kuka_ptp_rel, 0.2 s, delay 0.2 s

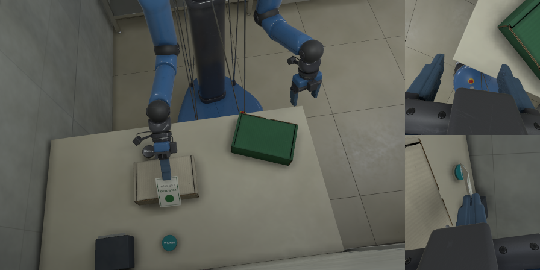R joints 16 -6 115 6 -50 -99, 567 -335 191, 85 -16 -51, 51 -6 86, 0. L joints 6 -12 129 0 -102 0, 396 251 132, 26 3 -97, 11 -99 0, 80. Torso joints 737. Base. Camera 872 -225 1159, -39 5 -92, 27 96 -7

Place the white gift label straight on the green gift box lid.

R: PTP_REL {A1 -7.97, A2 -4.26, A3 3.73, A4 -5.04, A5 0.47, A6 6.27}
L: PTP_REL {A1 0.05, A2 -0.01, A3 0.01, A4 0.03, A5 0.01, A6 -0.04}
